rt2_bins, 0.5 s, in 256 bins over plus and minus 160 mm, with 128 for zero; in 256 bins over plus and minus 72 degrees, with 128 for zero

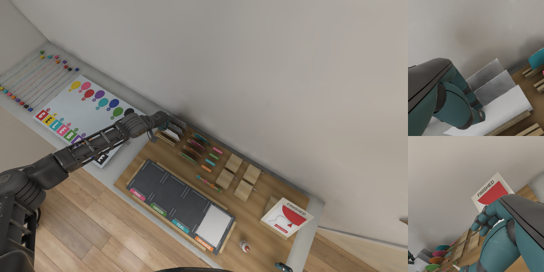R -28 -256 147, 65 75 -13, 76 -66 0, 58, tips 15 10 124, 24 83 126, 6 83 125, -10 40 66. L 543 209 124, 0 1 -100, -86 51 0, 0, tips 15 -40 124, 17 -52 126, 6 -44 68, -10 -40 60. Base. Head 3 69. Camera 216 3 874, 36 2 -93, 4 -100 0

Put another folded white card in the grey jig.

0 128 128 128 128 128 128 102 128 128 128 128 128 128 128 128 128 128 128 128 104 129 153 129 129 125 255 128 128 128 128 128 128 128 128 128 128 128 128 128 128 128 128 128
